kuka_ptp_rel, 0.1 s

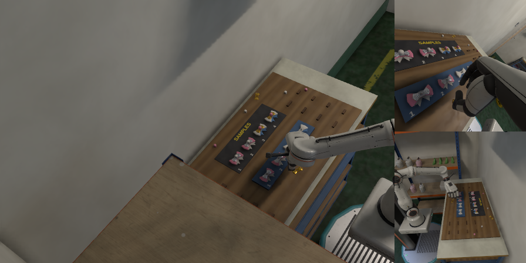R joints -36 -4 113 -66 92 80, 487 142 907, 3 0 -100, 51 -86 1, 7, tips 24 46 154, 25 87 156, 9 62 104, -14 57 93, -30 55 84. Torso joints 318. Base. Camera 72 996 2332, 45 -42 -79, -78 -62 -12

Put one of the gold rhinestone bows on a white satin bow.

PTP_REL {A1 -0.04, A2 -2.03, A3 2.10, A4 0.88, A5 -2.85, A6 -1.63}
GRIP(6.4)
SET_index({index_x 0.7, index_y -1.3, index_z -0.4})
SET_middle({middle_x 0.1, middle_y 0.1, middle_z -1.0})
SET_ring({ring_x 0.0, ring_y -0.1, ring_z -1.8})
SET_little({little_x -0.4, little_y 0.5, little_z -1.1})
